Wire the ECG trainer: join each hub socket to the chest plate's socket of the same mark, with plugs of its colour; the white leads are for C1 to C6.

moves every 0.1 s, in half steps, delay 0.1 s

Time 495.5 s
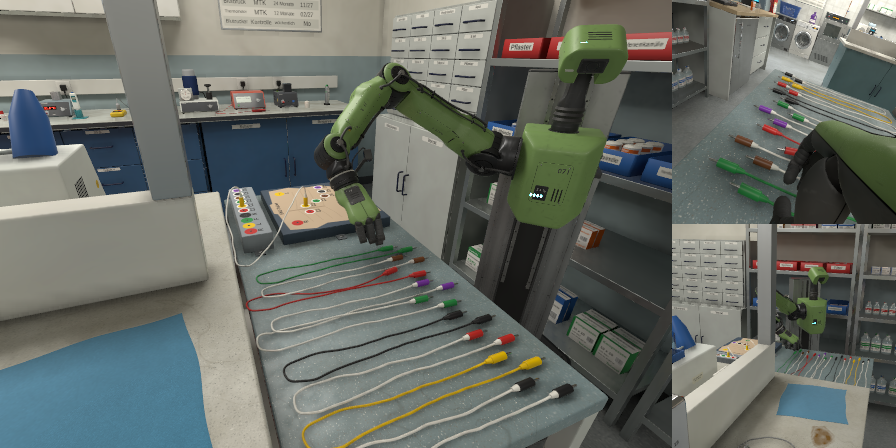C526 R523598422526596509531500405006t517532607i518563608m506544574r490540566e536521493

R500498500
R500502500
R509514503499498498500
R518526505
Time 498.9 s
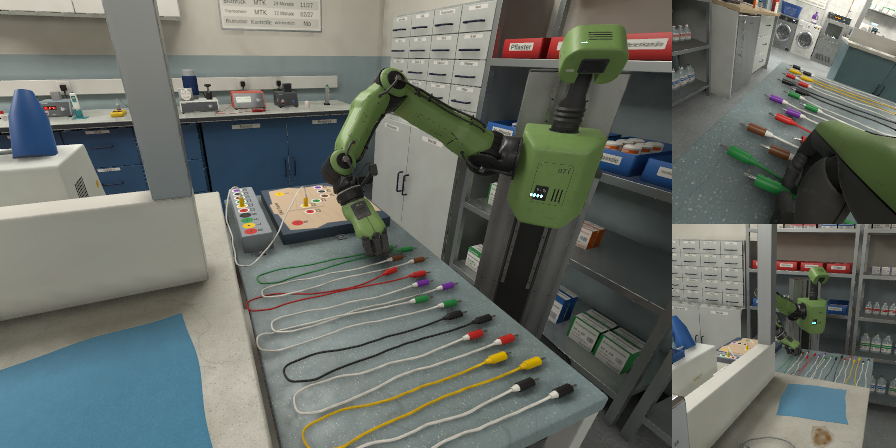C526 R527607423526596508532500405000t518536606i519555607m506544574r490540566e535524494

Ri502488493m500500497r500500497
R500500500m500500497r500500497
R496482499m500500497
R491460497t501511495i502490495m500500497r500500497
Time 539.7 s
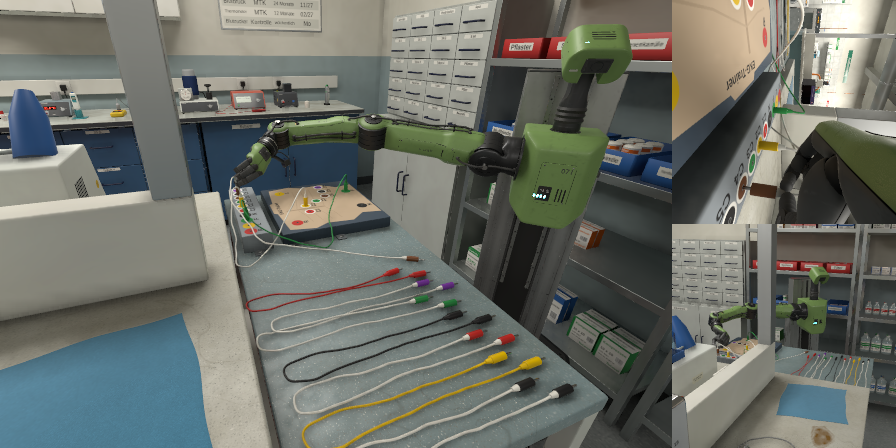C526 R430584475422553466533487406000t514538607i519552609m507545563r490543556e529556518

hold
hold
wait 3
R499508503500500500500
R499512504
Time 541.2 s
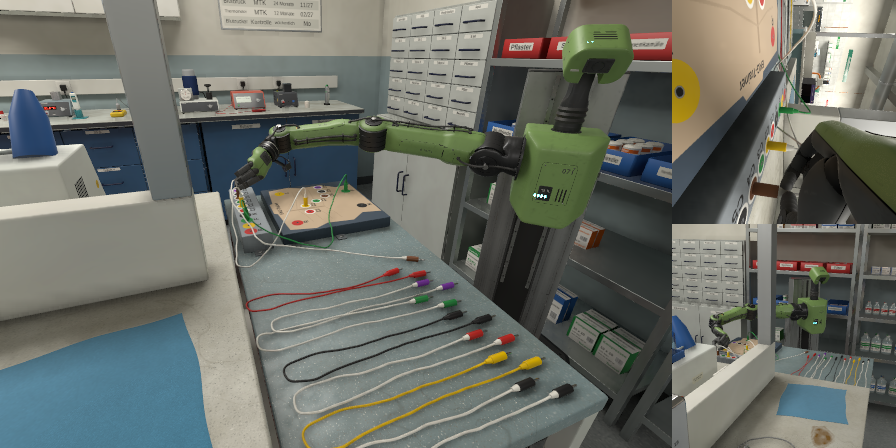C526 R430586475421552466532487406000t513539606i519553609m507545563r490543556e529558519

hold
R497510503t506513492i503486491m500500501r500500501
R498502501501498497500t505505496i501495495m500498503r500498504
R498500501t505497499i500505498m499499506r500498508
R503498501500498500500t504494500i499509499m499499506r500500507
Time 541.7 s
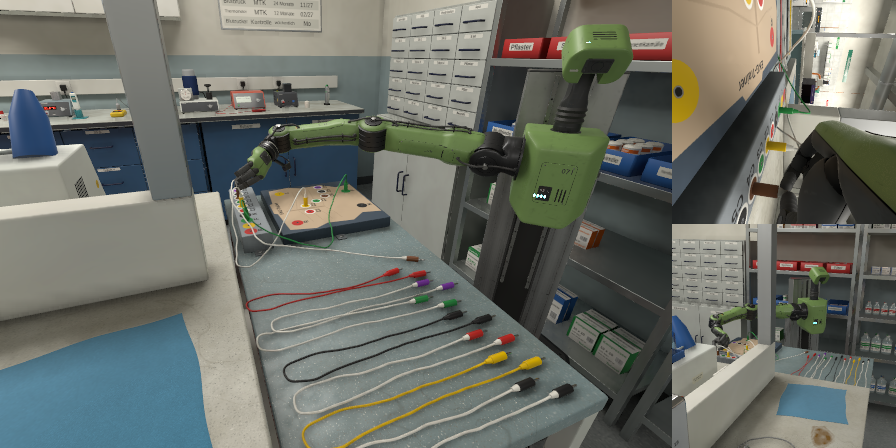C526 R430586475422553466532487406000t513538606i519553608m507545564r490542557e529558519

R518486505498490494500t504494501i499509501r500499506
R537470505496482489500t501495501m500500502
R551462494495478478500t500498500i500501500m500500502
R557462481495478472500m500500502
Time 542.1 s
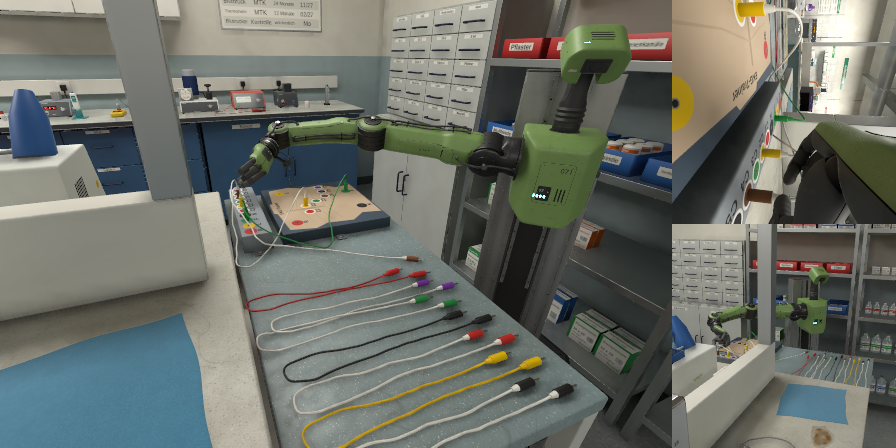C526 R434584476427555460538484409006t518532607i518563608m506544570r490540566e529556519

R557468469494480468500t500501500i500499500m500500502
R559472462496482468500m500500502
R562478457498482467500m500500502
R562480452500482466500m500500502
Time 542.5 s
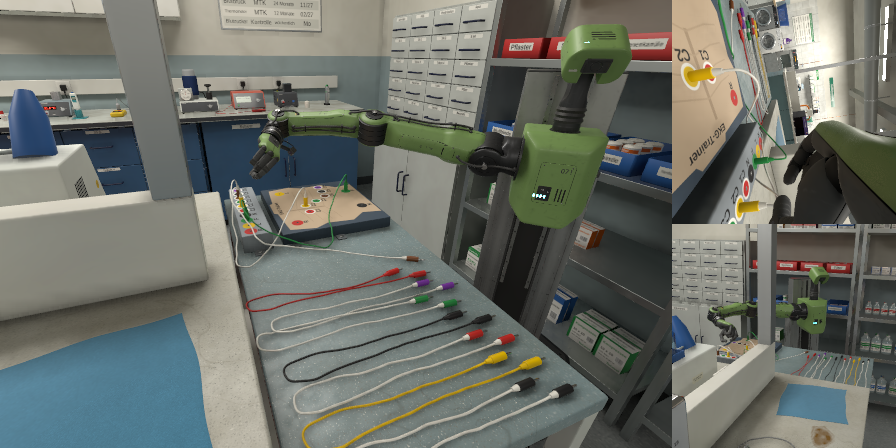C526 R445578471444566449546473415006t518532606i518562608m506543572r490540566e529552517

R563484448500484466500
R565486447501484466500
R566488445506484467500
R567490442508486466500
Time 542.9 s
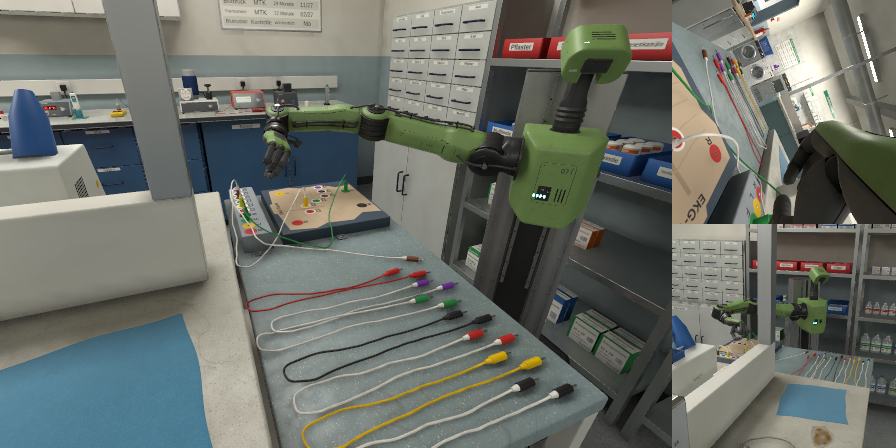C526 R460574459471577444548460422005t518532606i518562608m506543574r490540566e529548516

R569492440510488465500
R572494438512490467500
R575494433515492468500
R578494430517496469500
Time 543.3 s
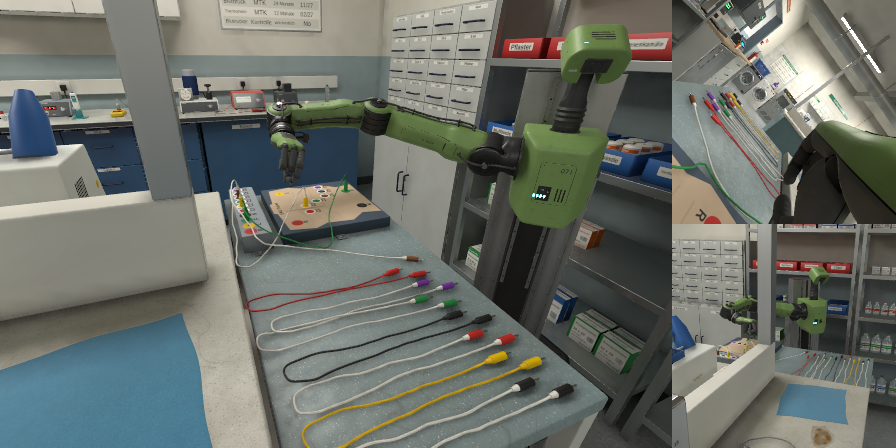C526 R476573447497586448544455422005t518532606i518562608m506543574r490540566e530543514

R580496430517500469500
R580498430520502472500
R580498428524506475500
R580498428524510477500
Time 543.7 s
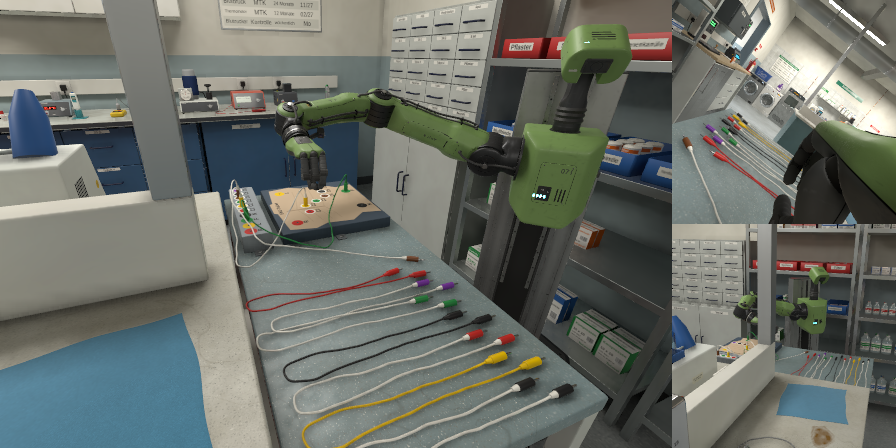C526 R491572434515590459536456418005t518532606i518562608m506543574r490540566e531536511

R575500433524514482500
R566502443521514487500
R541502465512510492500
hold
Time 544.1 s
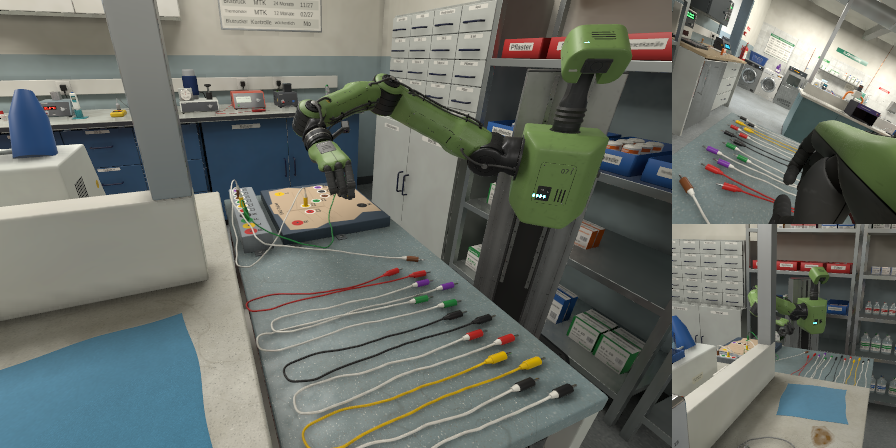C526 R509573419526593475522469408005t518532606i518562608m506543574r490540566e534527506

hold
hold
B500500499
B500500490
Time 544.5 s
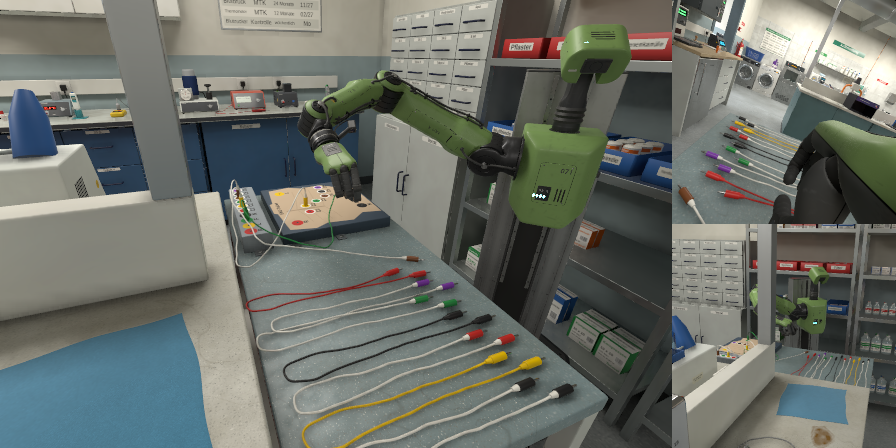C526 R511573417527593476520470407005t518532606i518562608m506543574r490540566e535526506

B500500475
B500500463
R499498503 B500500466
B500500482
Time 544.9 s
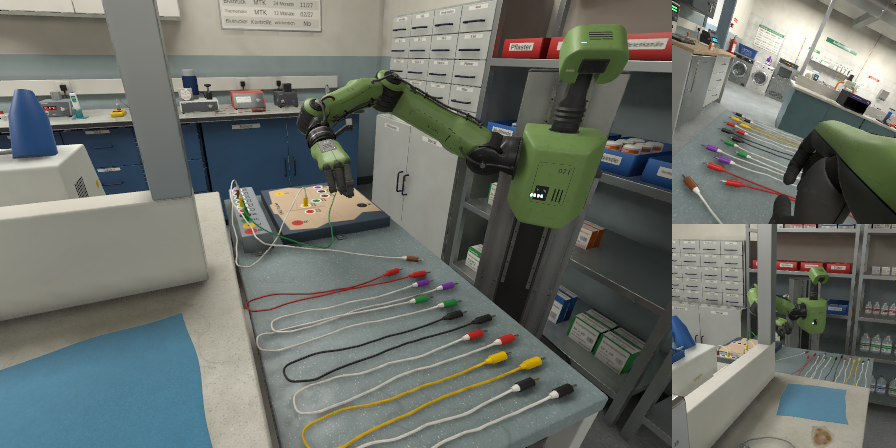C526 R508573424526593475516470406005t518532606i518562608m506543574r490540566e536526513

R501500497
hold
hold
hold
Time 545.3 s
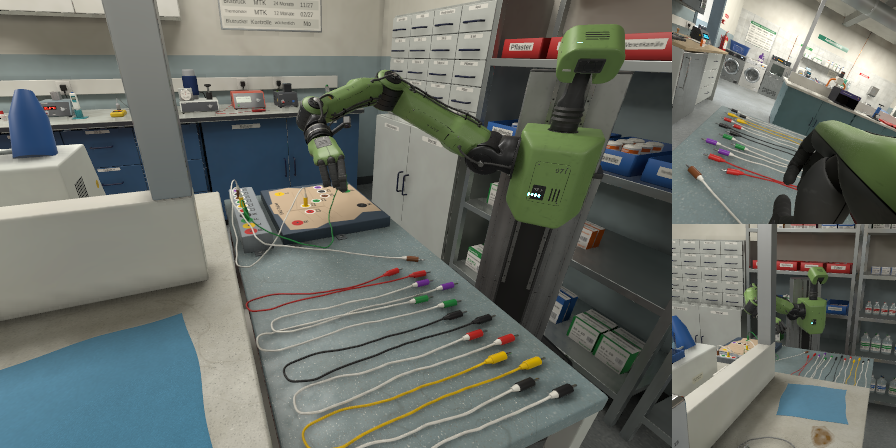C526 R505573431525593473511470405005t518532606i518562608m506543574r490540566e537526517

hold
R525512486506502494500
R551524471515506487500
R569534459520510483500
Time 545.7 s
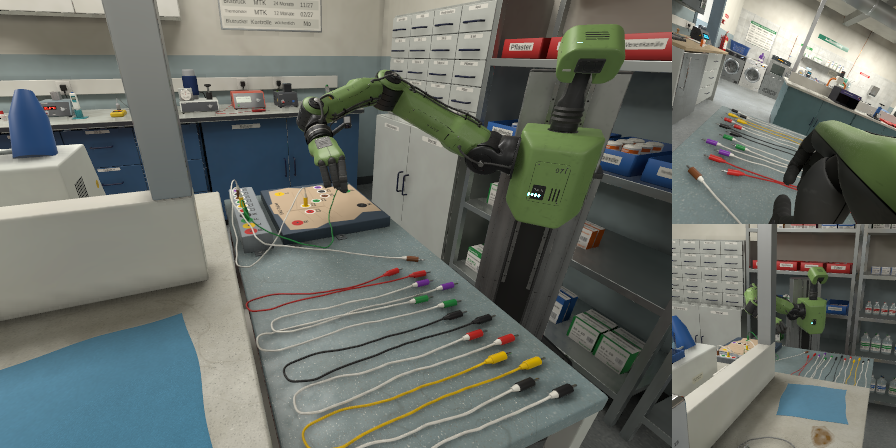C526 R506573430526593475511471405005t518532606i518562608m506543574r490540566e537526516

R574540457520512485500
R577546458521516487500
R575550459522520489500
R567556461521522493500
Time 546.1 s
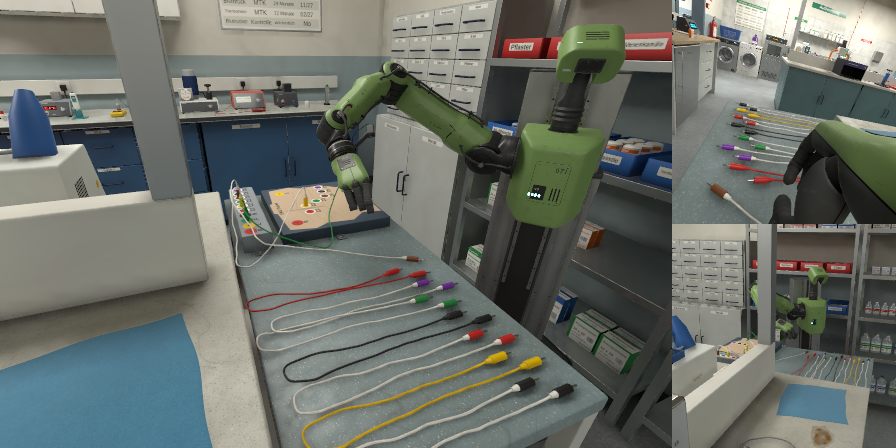C526 R522582422535593486500485401005t518532606i518562608m506543574r490540566e539520510

R559560468518522496500
R541558478513518500500
R523548488507514502500
R509528495
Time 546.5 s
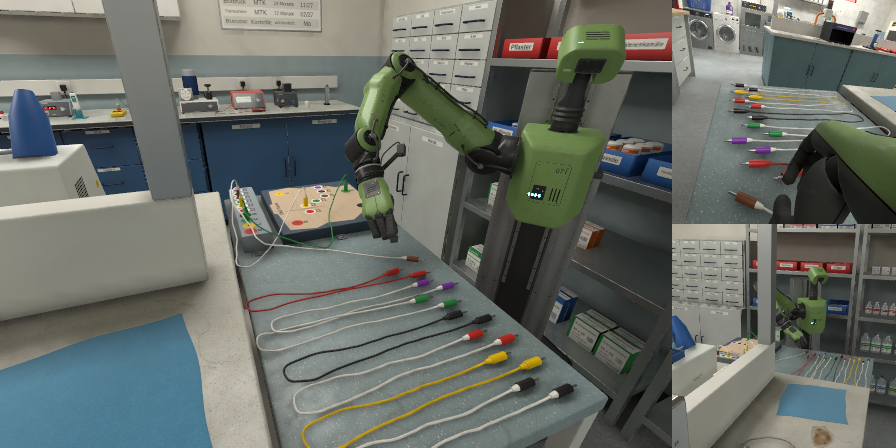C526 R534594415537593493484499401005t518532606i518562608m506543574r490540566e541515502

R504510499
hold
hold
R510514497502498508500
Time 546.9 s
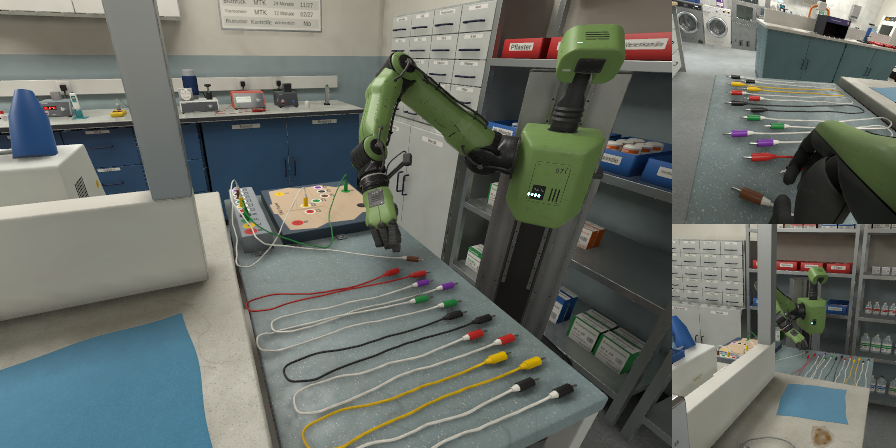C526 R535598415536593493481500402005t518532606i518562608m506543574r490540566e541515500

R520528496502496514500
R522532495503496516500
R514530498502498514500
R508526498501500510500
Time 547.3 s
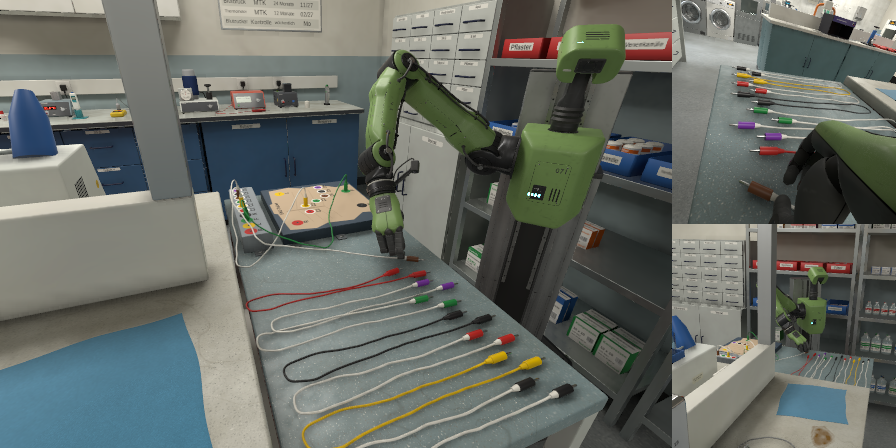C526 R538602414529596495483500401005t518532606i518562608m506543574r490540566e542513497

R502520499500502506500
R502510499
hold
hold
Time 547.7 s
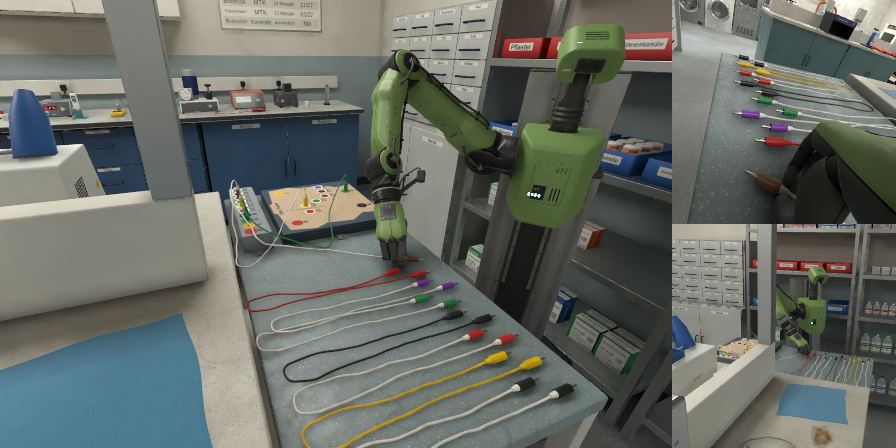C526 R539606414524597495483499402005t518532606i518562608m506543574r490540566e542513494

hold
Rt499504500i500495500
hold
Rt500504500i501495500
Ri501495500
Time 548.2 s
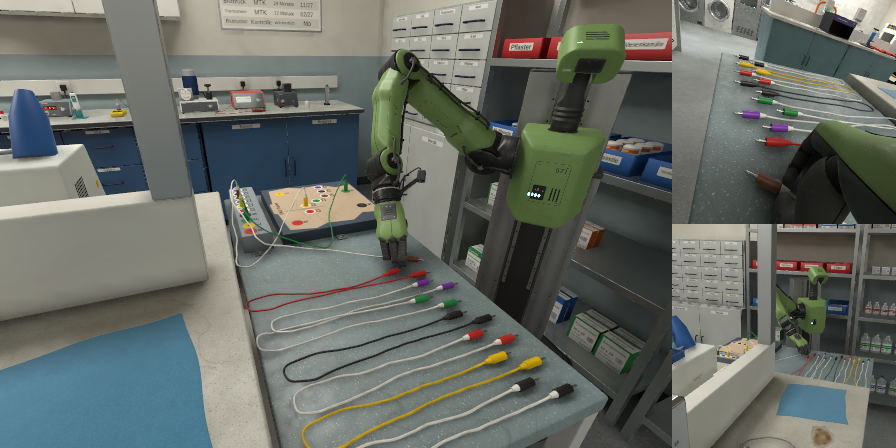C526 R539606414524597495483499402000t517536606i518558608m506543574r490540566e542513494

Ri500495500
Rt500497500i500499500
R500502500t501503498i501496497m500500499r500500499
Rt501509495i502491494m500500497r500500497
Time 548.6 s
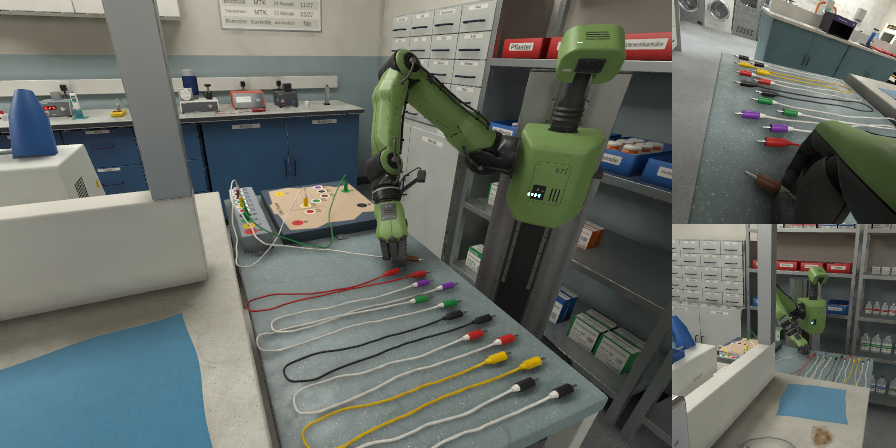C526 R539606414524597495483499402000t518535606i519555608m506543574r490540566e542513494

Rt501513493i502489493
Rt501511494m500500497r500500497
Rt501506497i501493497m500500497r500500497
Rt501505498i500495498m500500497r500500497
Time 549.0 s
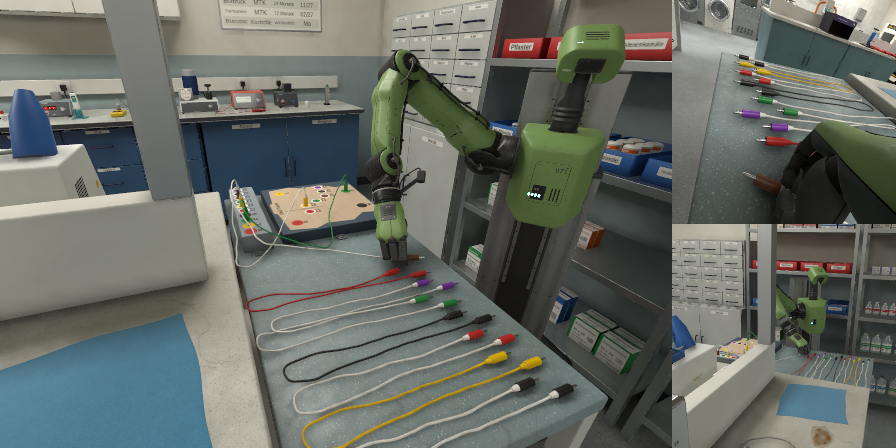C526 R539607414524597495483499402000t517537605i520553607m506543570r490540562e542513494

R498490501499498498500m500500497r500500497
R496472501498494494500i501494497m500500497r500501497
R491454505496486495500m500500497
R486444509494476502500
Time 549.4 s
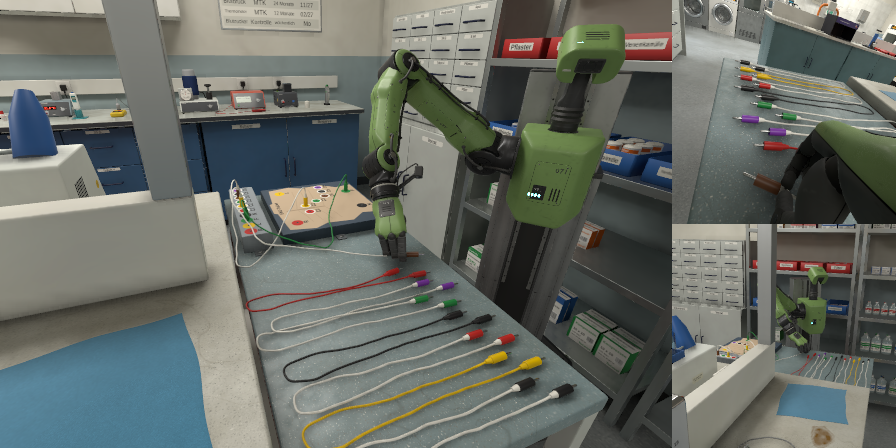C526 R538603414526596495486499401000t518537606i520553607m506543566r490541558e542513496

R478442511492470507500m500501498r500501498
R473444513489468510500
R468444517487466513500
R466446519488466514500m500501499r500501499
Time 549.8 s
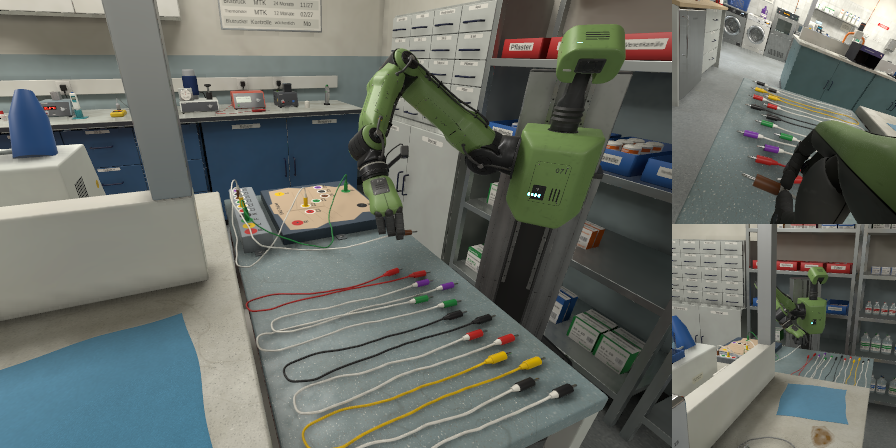C526 R533591417522597494507492401000t518537606i520553607m506544564r490542556e543513502

R464448520488468514500
R464452520486470515500
R463452521485470518500
R461454521483472520500
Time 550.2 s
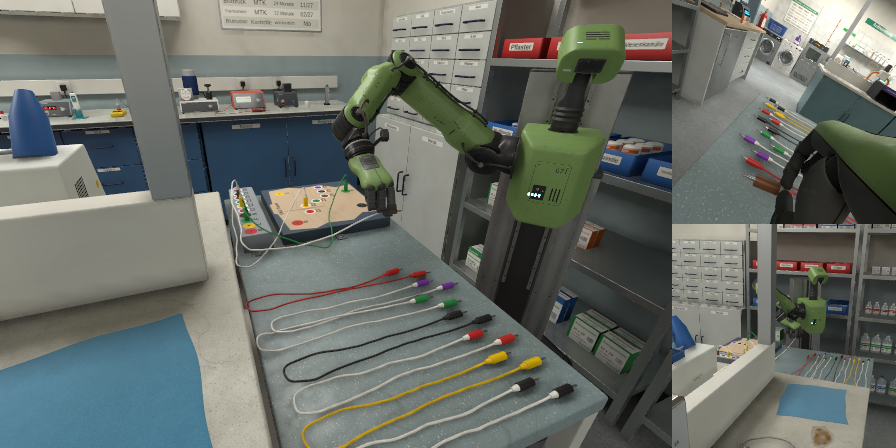C526 R525580421513598488531485406000t518537606i520553607m506545563r490543556e542514507

R461454521483474520500
R461456523485474520500
R459456524484474522500
R459458524485476524500
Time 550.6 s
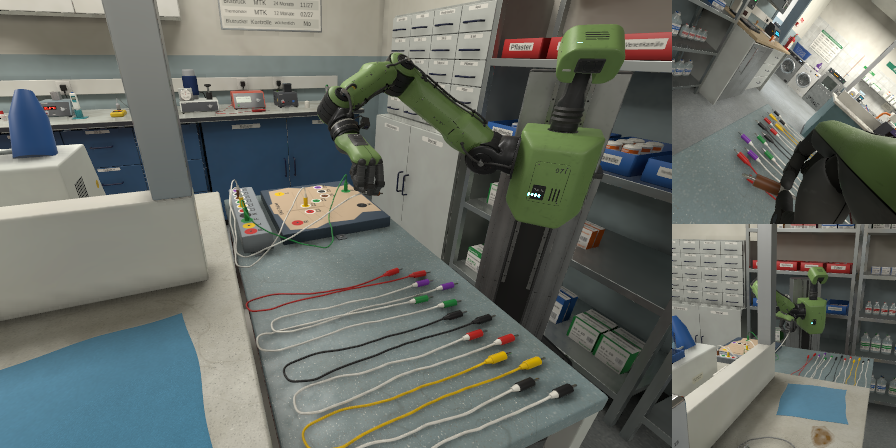C526 R516571425501597478552480417000t518537606i520553607m506545563r490543556e542515511

R470468518487482519500
R486484509
hold
hold
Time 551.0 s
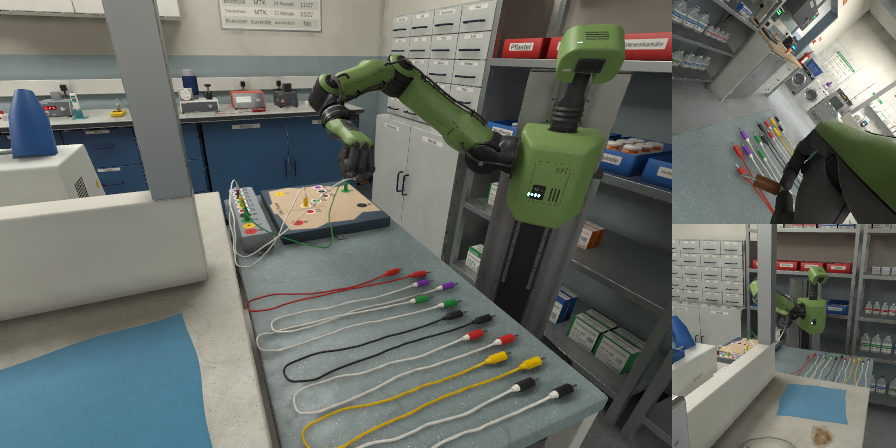C526 R511565428494595470562480424000t518537606i520553607m506545563r490543556e542516513

hold
hold
B500500494
B500500479
R500500500 B500500460
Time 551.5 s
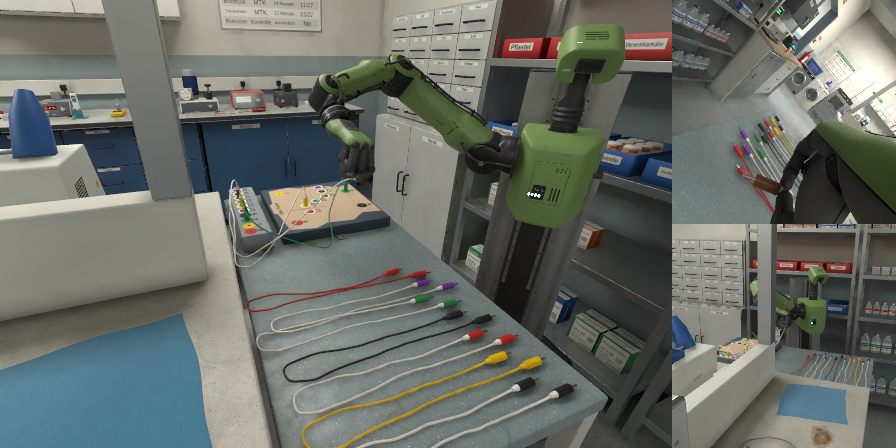C526 R511565428494595470562480424000t518537606i520553607m506545563r490543556e542516513

R499500503 B500500448
B500500449
B500500460
B500500480
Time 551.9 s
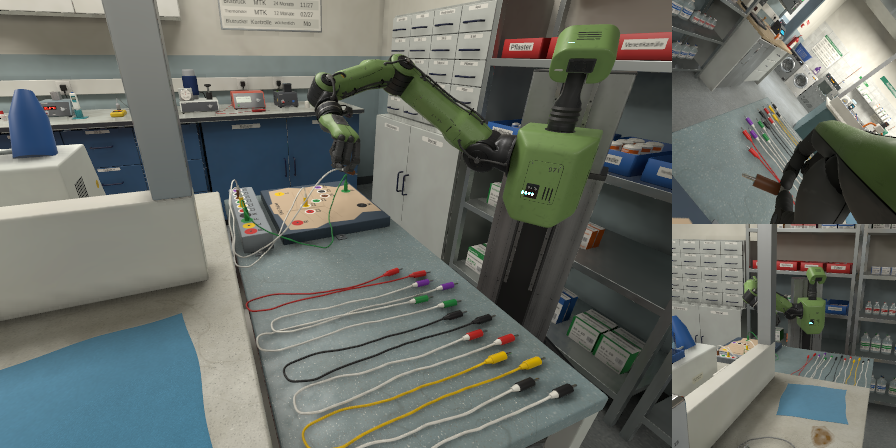C526 R504565448490595471551480416000t518537606i520553607m506545563r490543556e546516527

hold
R501500497
hold
hold
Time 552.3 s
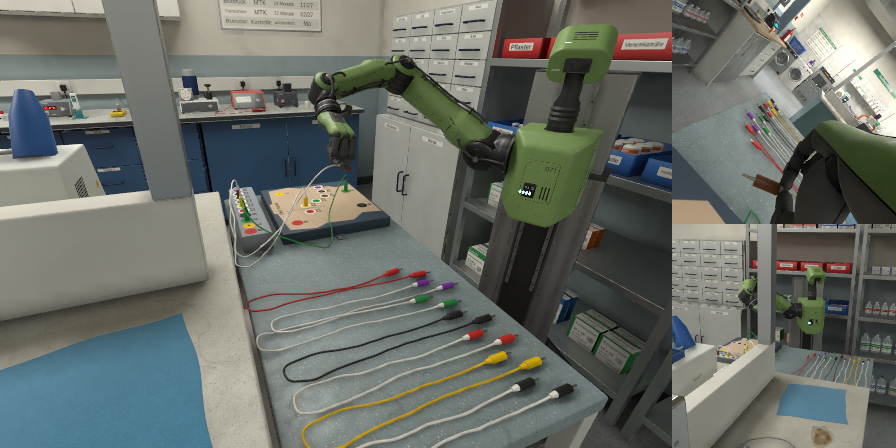C526 R503565453489595472548480415000t518537606i520553607m506545563r490543556e548516531

hold
R494500519494486506500
R487500538487474513500
R482500548483468514500
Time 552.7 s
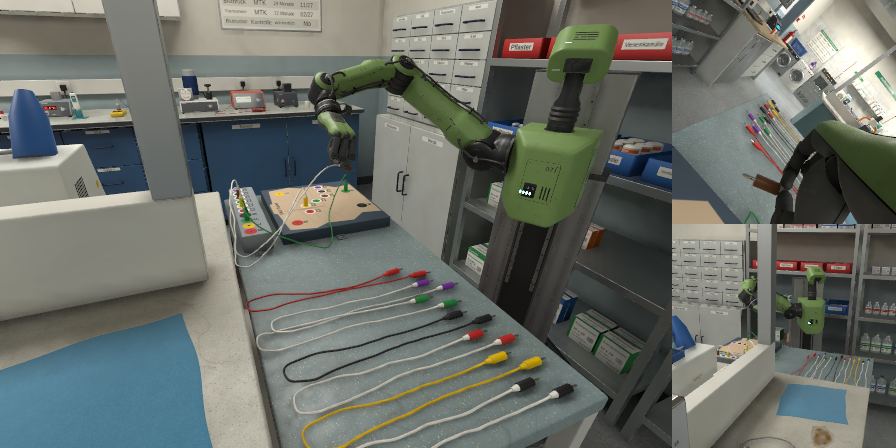C526 R502565454489595470552480417000t518537606i520553607m506545563r490543556e547517532

R484502547483468514500
R485502545482470516500
R483504545480470517500
R484506547480472517500
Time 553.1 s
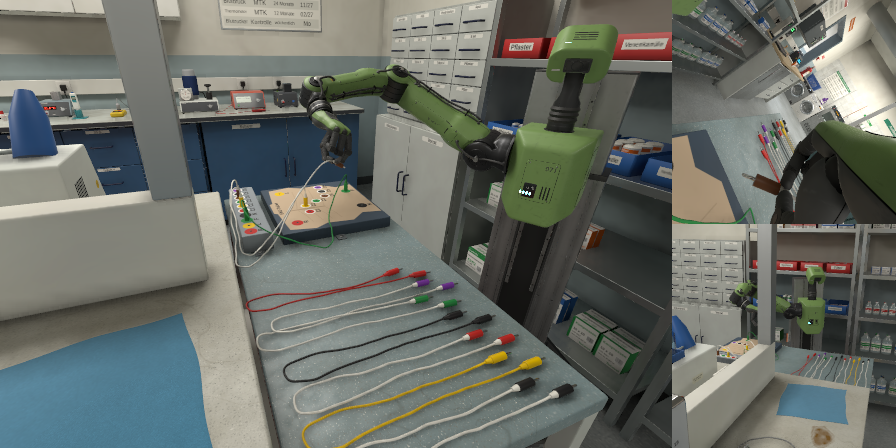C526 R499565463487588455571477434000t518537606i520553607m506545563r490543556e545524537

R484508547478474518500
R483510545479474519500
R485512545477476520500
R485516543477478520500
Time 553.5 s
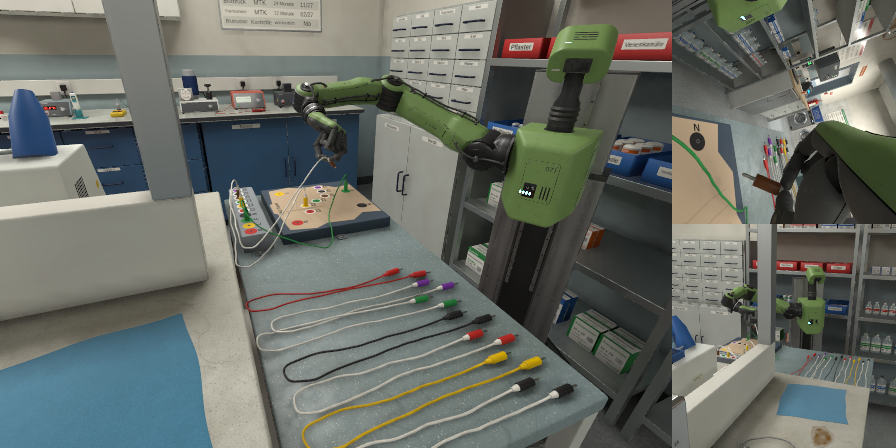C526 R495566473486578439586479453000t518537606i520553607m506545563r490543556e543531541

R486522540475478521500
R488530535475480521500
R491536530475482521500
R494542519480484517500
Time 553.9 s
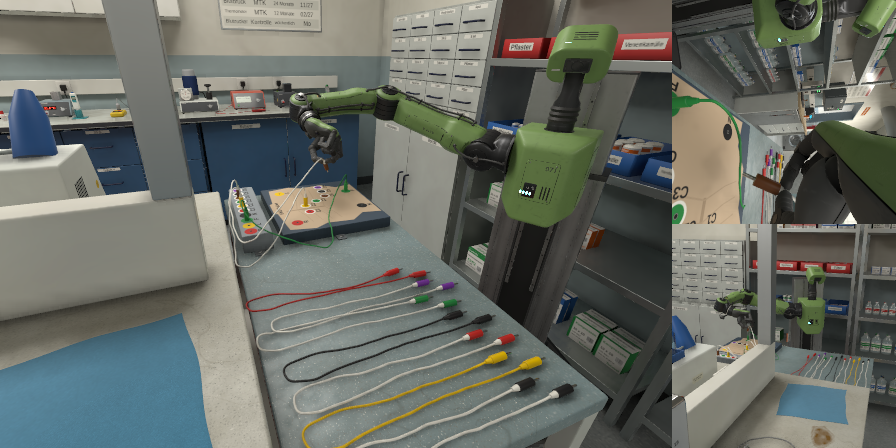C526 R492571481486563424594485471000t518537606i520553607m506545563r490543556e541539544

R497546509485490513500
R499530503492494507500
hold
hold
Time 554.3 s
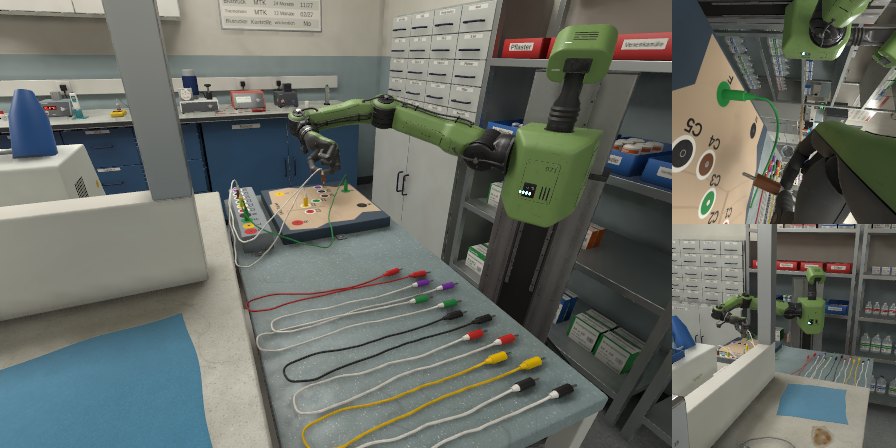C526 R491578483487553416598492480000t518537606i520553607m506545563r490543556e540545546

hold
R500516500501502496500
R501534502500504494500
R501538502
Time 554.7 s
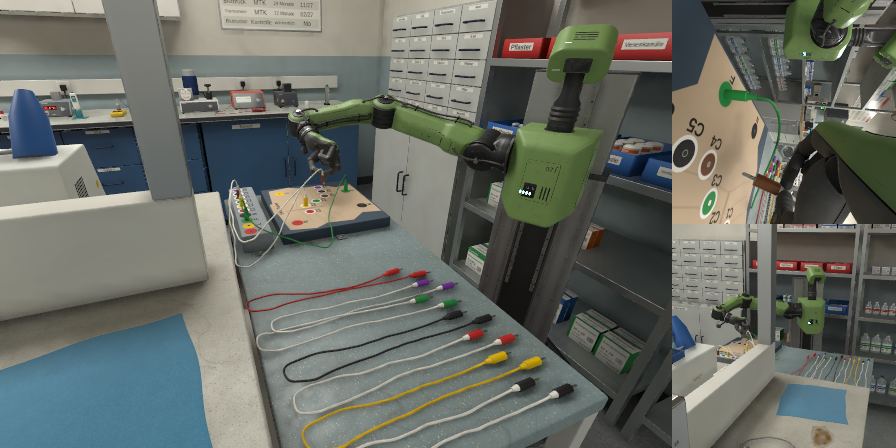C526 R491579483487553416597491479000t518537606i520553607m506545563r490543556e540545546

R500528500499502498500
R500520500
R500516500
R500512500
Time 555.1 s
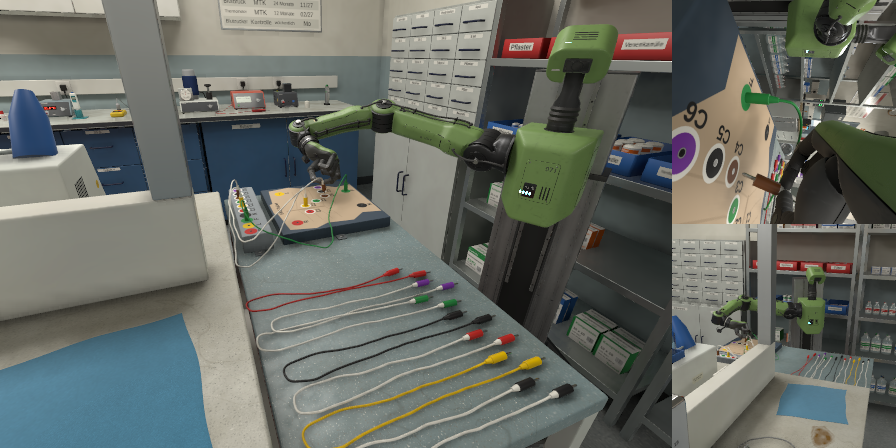C526 R491586484487553416597489478000t518537606i520553607m506545563r490543556e540549547

R500510500
R502508499
R502506499
R500504500
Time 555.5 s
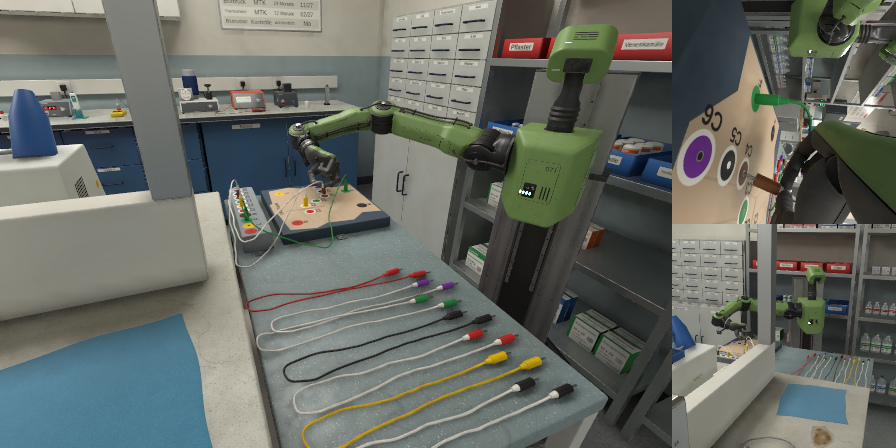C526 R491588484487553416597489478000t518537606i520553607m506545563r490543556e540549547

hold
Rt501508496i500492496
R499502504t502509495i501491495
R501500508500498500500t502510494i502490494
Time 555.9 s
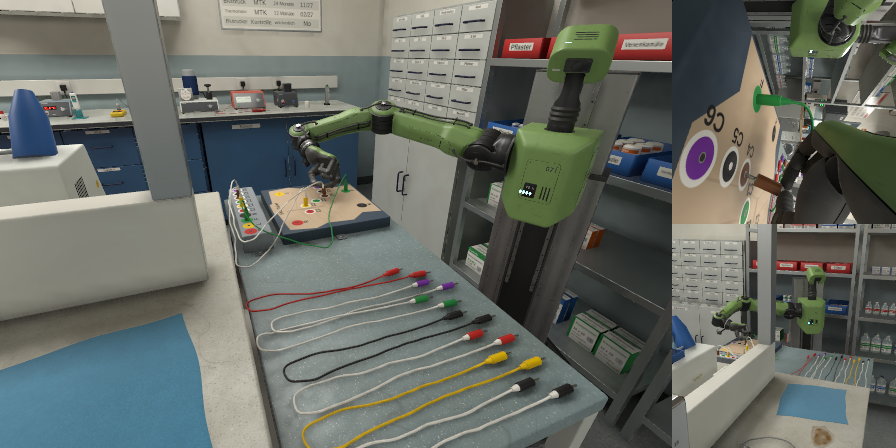C526 R492589484487553416597489478000t517537606i519553608m506545563r490543556e540549547

R502498512500496500500t502512494i502489493
R502500514500496500500t503513493i503488492
R501502516500496500500t503514492i502487492
R502504518500494500500
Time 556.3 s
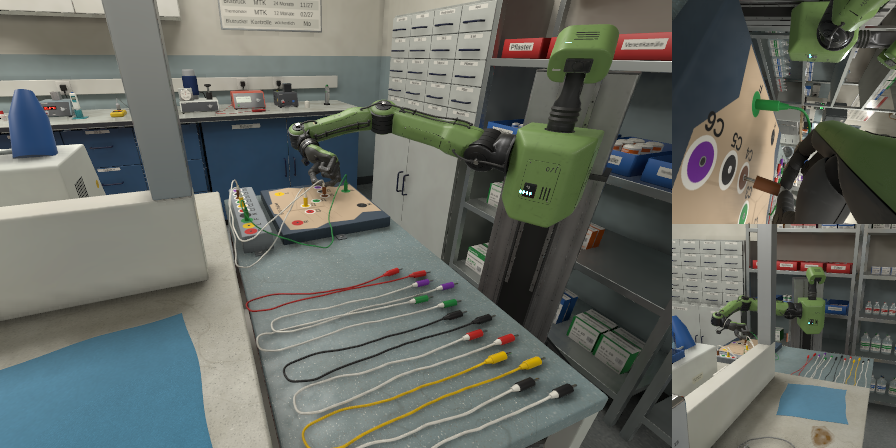C526 R492588486488553416597489480000t516537606i520553608m506545563r490543556e539549546

R504504518500494500500
hold
hold
hold
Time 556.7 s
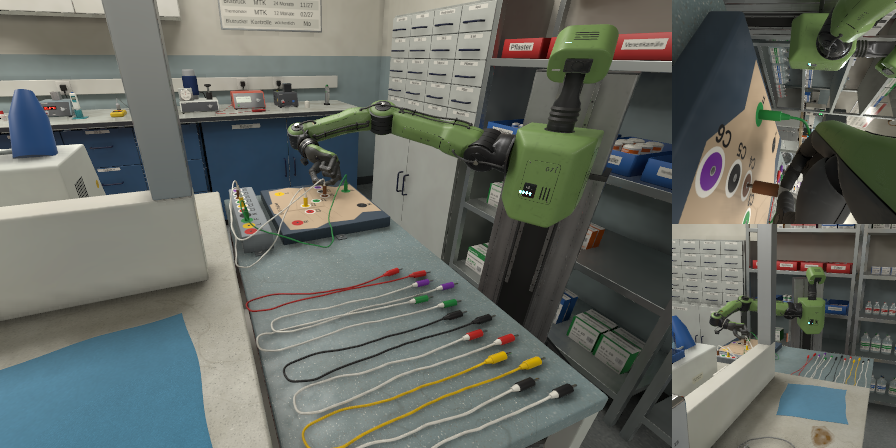C526 R493589488491553415598489483000t516537606i519553608m506545563r490543556e539550546

hold
hold
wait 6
R499504503
R499508503
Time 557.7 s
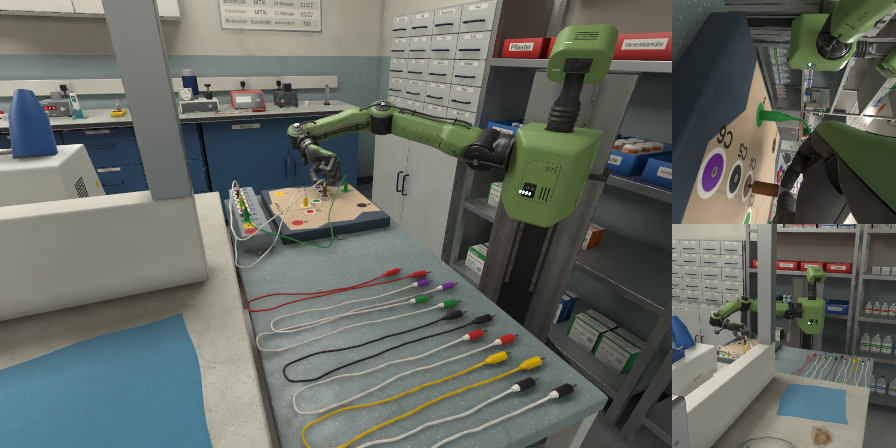C526 R493589488491553415598489483000t516537607i519553608m506545563r490543556e539550546

R499512503500502500500
R497514503
R496516501
R496516501500502500500
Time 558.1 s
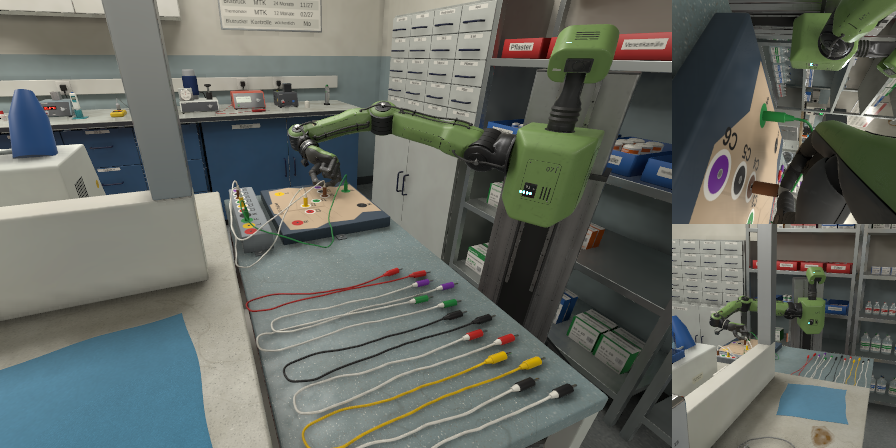C526 R493590489491552415598489483000t516537606i519553608m506545563r490543556e539550546

hold
R496514501501502497500
hold
hold
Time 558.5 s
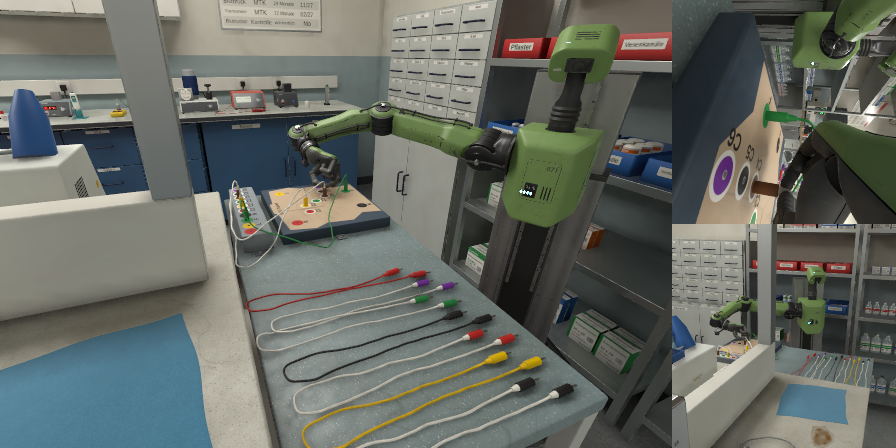C526 R493590489490553416598490482000t516537606i519553608m506545563r490543556e539551546

R498506501499500498500i503486491
R501500502499498498500t503510494i502491494m500500502r500499502
Rt502502498i500501498m500500504r500499505
R501496504500498500500t502496500i499508500m500499506r500499507
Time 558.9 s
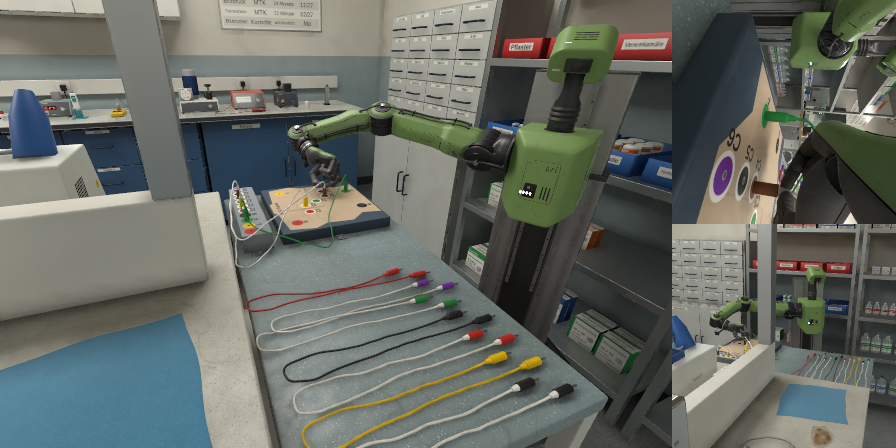C526 R493590489491553416598488483000t516537606i519553608m506545564r490542557e539551546

R503482516501496497500t502494500i499509500m500499508r500500507
R505466528502496493500t501494501r500499505
R504454520513502487500t500498500m500499504r500499503
R505452503524506482500i500500501m500500502
